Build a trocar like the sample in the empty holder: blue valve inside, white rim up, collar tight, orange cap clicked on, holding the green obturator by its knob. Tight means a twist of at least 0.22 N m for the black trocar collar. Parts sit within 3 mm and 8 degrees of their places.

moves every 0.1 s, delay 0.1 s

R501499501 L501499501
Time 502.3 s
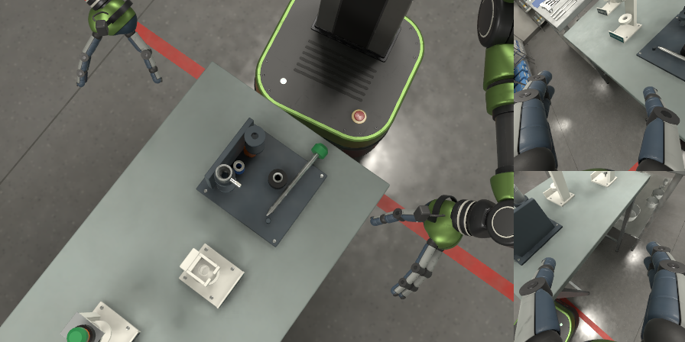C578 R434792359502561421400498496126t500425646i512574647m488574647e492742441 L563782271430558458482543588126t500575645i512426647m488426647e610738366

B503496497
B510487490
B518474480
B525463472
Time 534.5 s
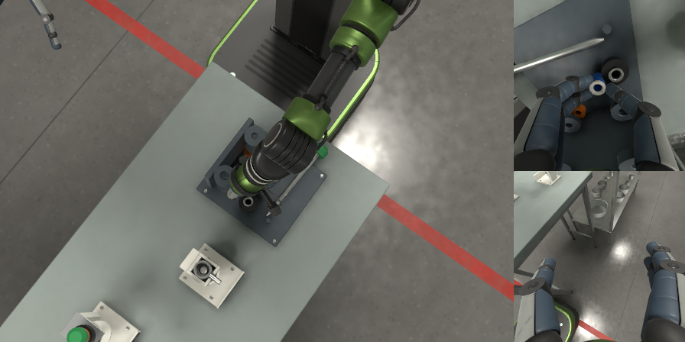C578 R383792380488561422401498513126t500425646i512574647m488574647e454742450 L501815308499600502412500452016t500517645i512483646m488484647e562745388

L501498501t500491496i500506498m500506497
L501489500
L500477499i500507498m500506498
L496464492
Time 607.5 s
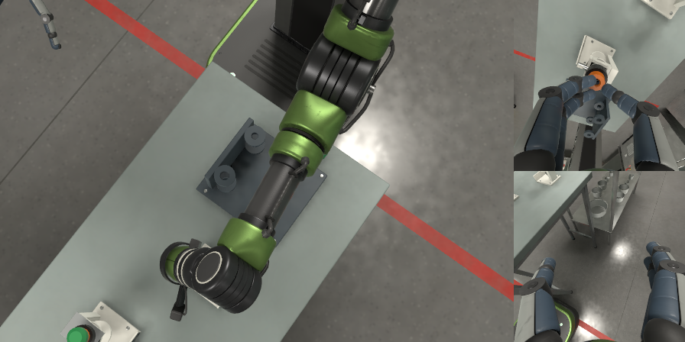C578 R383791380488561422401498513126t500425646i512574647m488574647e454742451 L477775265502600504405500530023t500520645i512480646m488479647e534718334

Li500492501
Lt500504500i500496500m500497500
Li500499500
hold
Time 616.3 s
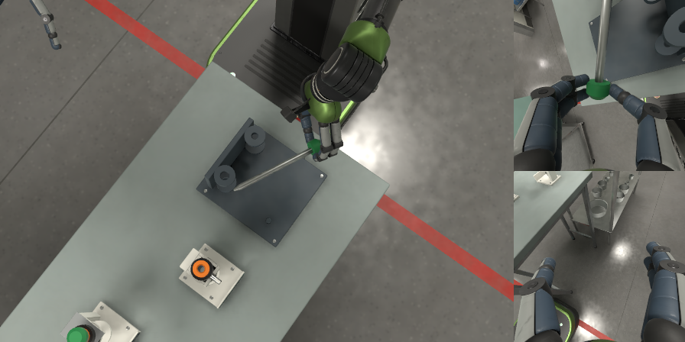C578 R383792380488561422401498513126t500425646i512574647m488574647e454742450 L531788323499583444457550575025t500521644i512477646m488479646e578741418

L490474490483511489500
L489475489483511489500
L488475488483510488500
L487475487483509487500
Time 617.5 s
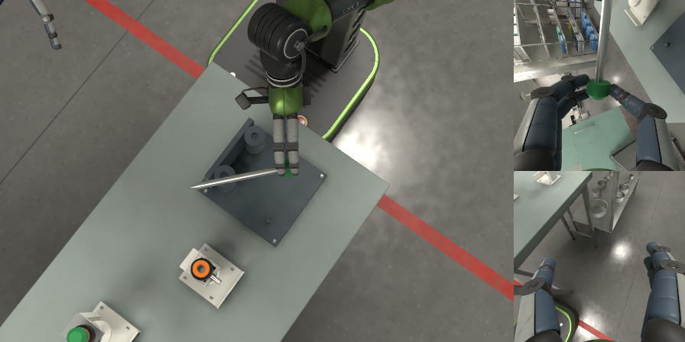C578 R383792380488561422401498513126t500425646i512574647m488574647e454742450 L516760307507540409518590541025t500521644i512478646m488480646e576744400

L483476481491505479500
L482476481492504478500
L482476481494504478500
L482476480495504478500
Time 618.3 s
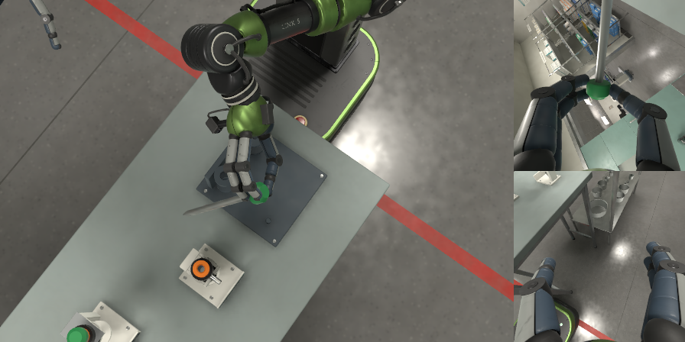C578 R383792380488561422401498513126t500425646i512574647m488574647e454742450 L502743291514522403569568525025t500521644i512478646m488480646e554744385

L482478480500503477500
L481479480500504477500
L481479479501503478500
L481480479501503478500
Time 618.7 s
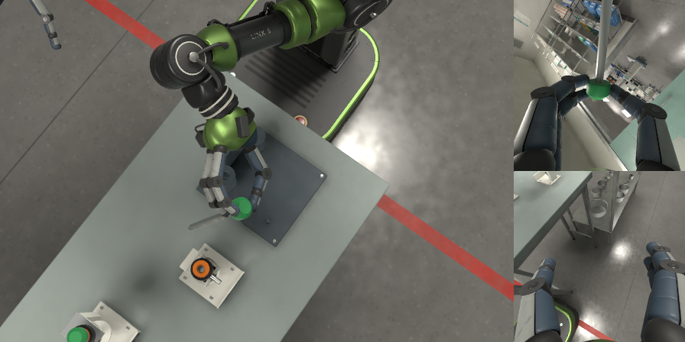C578 R383792380488561422401498513126t500425646i512574647m488574647e454742450 L494736284516519403586545523025t500521644i512478646m488480646e543741378

L481479478501503478500t500479492
L479479476502504477500
L477480473502504477500
L473485470502504478500
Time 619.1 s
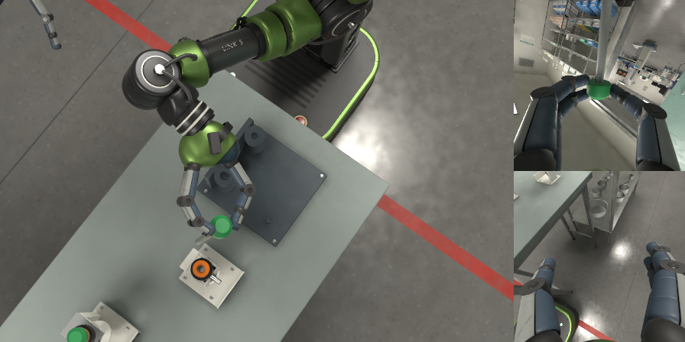C578 R383792380488561422401498513126t500425646i512574647m488574647e454742450 L488729276516518403595522520025t500521644i512478646m488480646e533737372

L472492469502503480500
L477505475502502485500
L486515483502502490500
L495515492
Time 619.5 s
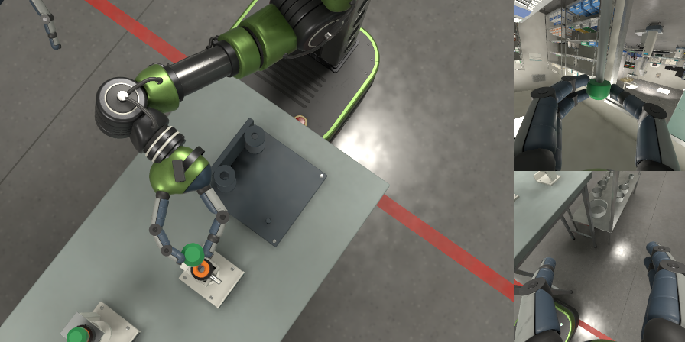C578 R383792379488561422401498513126t500425646i512574647m488574647e454742450 L479731266517517403598500518025t500521644i512478646m488480646e524731365

L500508498
hold
hold
hold
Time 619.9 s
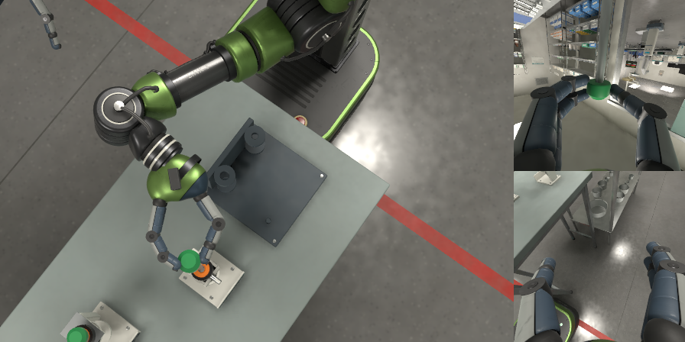C578 R383792380488561422401498513126t500425646i512574647m488574647e454742450 L479732266517517403599500517025t500521644i512478646m488480646e524731365

L501502501499500500500
L501506501498500500500
L501512501
L502517501498500500500
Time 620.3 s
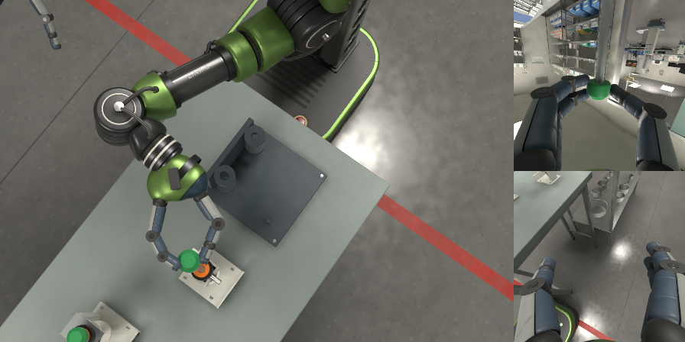C578 R383792380488561422401498513126t500425646i512574647m488574647e454742450 L478735266517515403599500517025t500521644i512478646m488480646e524731365

L502519501499500500500
L502519501
L502512501
hold
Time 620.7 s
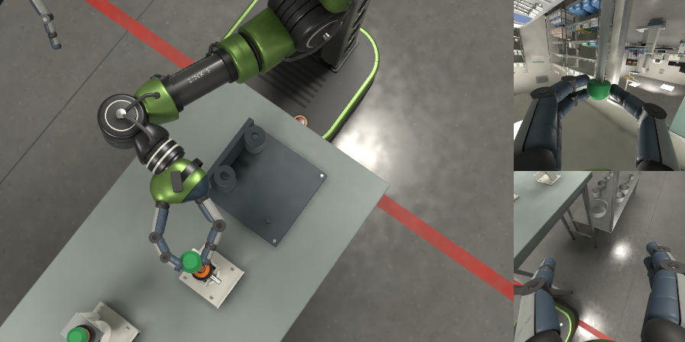C578 R383792380488561422401498513126t500425646i512574647m488574647e454742450 L478741266517514402599500517025t500521644i512478646m488480646e524731365

hold
hold
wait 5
R502501501 L502501500
R502505501e499506499 L502506500e499506499
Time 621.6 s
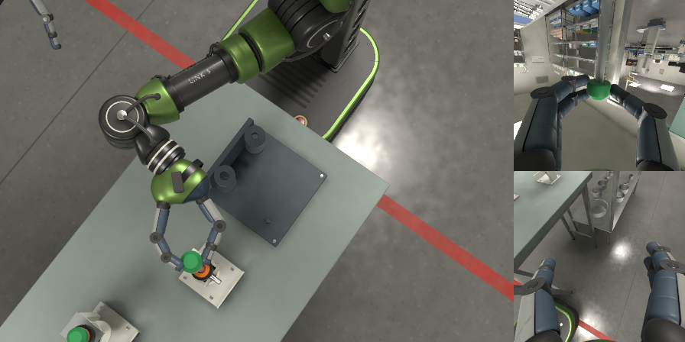C578 R383792380488561422401498513126t500425646i512574647m488574647e454742450 L478741266517515402599500517025t500521644i512478646m488480646e524731365

R501513500e499514499 L502513500e499513499
R501521500e498521499 L502521501e499521499
R501527500e498524499 L502527501e499524499
R501530500e498525499 L501530500e499524499
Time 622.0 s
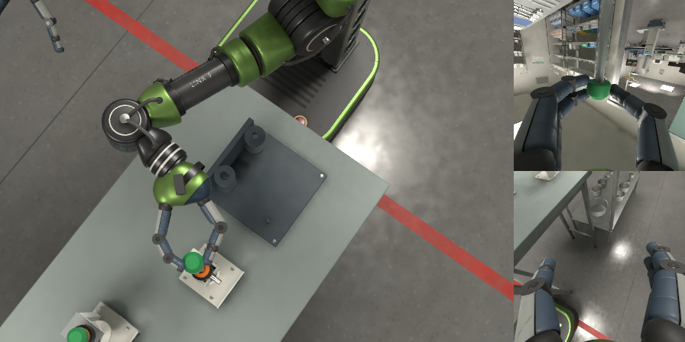C578 R383799380488561422401498513126t500425646i512574647m488574647e454748450 L479748266517515403599500517025t500521644i512478646m488480646e524737365

R501528500e498525499 L501529500e499524499
R501525500e499525499 L502525500e499524499
R501523501e499525500 L502524501e499524499
R502523501e499525500 L502524501e499524499
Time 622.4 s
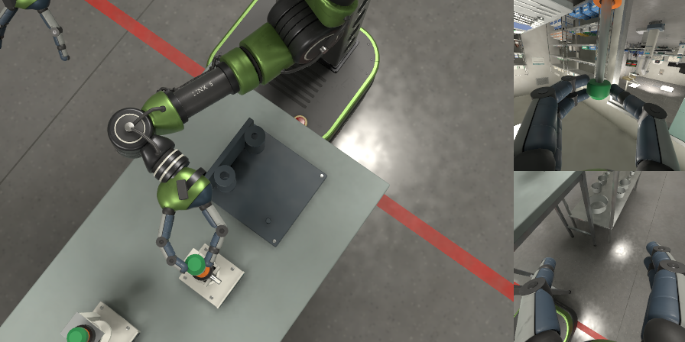C578 R383809380488561422401498513126t500425646i512574647m488574647e454757450 L479758266517515403599500517025t500521644i512478646m488480646e524746365

R502523501e499525500 L502524501e499524499
R501524500e499525499 L501524500e499524499
R501524500e498525499 L501524500e499525499
R501524500e499525499 L501524500e499525499
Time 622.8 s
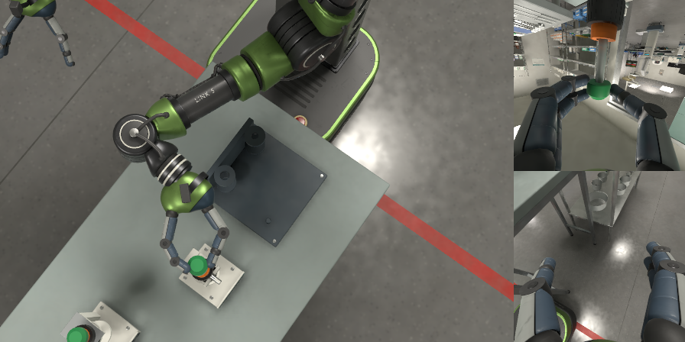C578 R383818380488561422401498513126t500425646i512574647m488574647e454766450 L478768266517515402599500517025t500521644i512478646m488480646e524755365

R501524500e499525499 L502524501e499525499
R501521500e500525500 L502521501e499525499
R501515500e500523500 L502515501e499522499
hold
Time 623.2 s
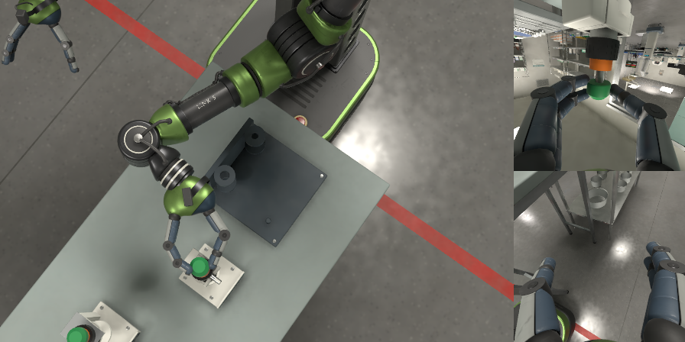C578 R383825380488561422401498513126t500425646i512574647m488574647e454775450 L479775266517515403599500517025t500521644i512478646m488480646e524764365

hold
R502500501
hold
hold
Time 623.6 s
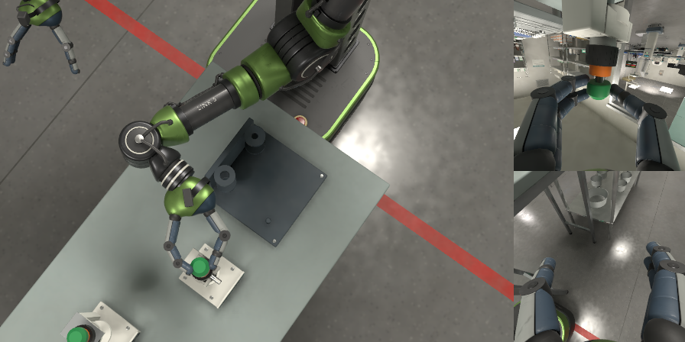C578 R383826380488561422401498513126t500425646i512574647m488574647e454777450 L479775266517515403599500517025t500521644i512478646m488480646e524766365

hold
L501505500
L501509500
hold
hold
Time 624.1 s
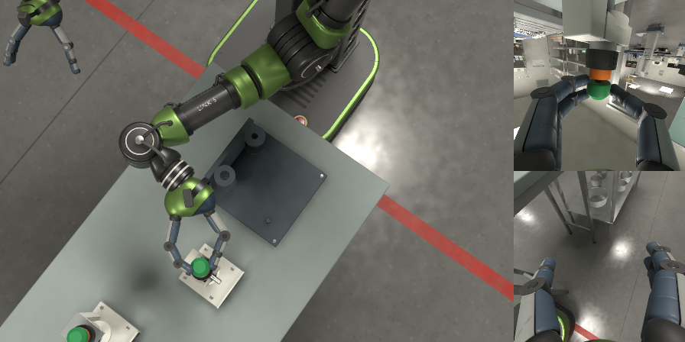C578 R383826380488561422401498513126t500425646i512574647m488574647e454777450 L479777266517515403599500517025t500521644i512478646m488480646e524765365

L502500501
L502500501
hold
Lt500484495i500517494m500515495
Lt500494499i500506499m500505499
L501499500500499500500t500501500i500499500m500499500
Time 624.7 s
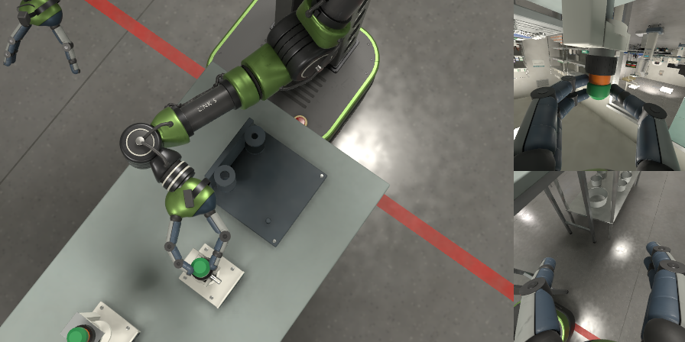C578 R383826380488561422401498513126t500425646i512574647m488574647e454777450 L479778266517515402599500517025t500522644i512478646m488480646e524766365

Lt500502500i500498500m500498500
L501499502500498500500t500503500i500497500m500497500
L500497510500499500500t500503500i500496500m500496500
L498493519500500500500t500512500i500487500m500486500
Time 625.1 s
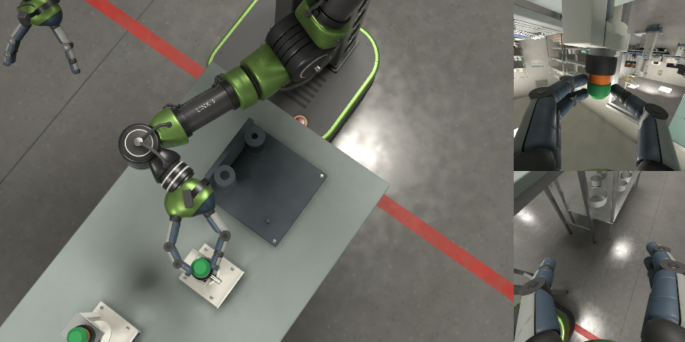C578 R383826380488561422401498513126t500425646i512574647m488574647e454777450 L478777267519514403598500519033t500525645i512474646m488476646e523765365

L497488528500501500500t500520500i500480500m500479500
L497483533500501500500t500526500i500475500m500473500
L497473530500501500500t500528500i500473500m500472500
L498465523t500527500i500477500m500476500
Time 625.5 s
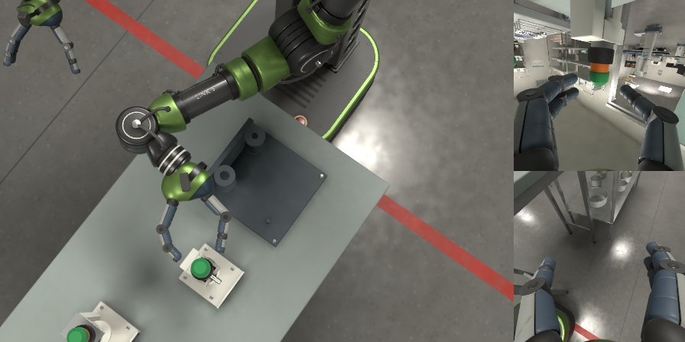C578 R383826380488561422401498513126t500425646i512574647m488574647e454777450 L477772277517515403598500517086t500552645i512449647m488449647e526768370

L499464513t500523500i500478500m500478500
L501470506t500514500m500485499
L501481502i500492500
Lt500502500i500498500
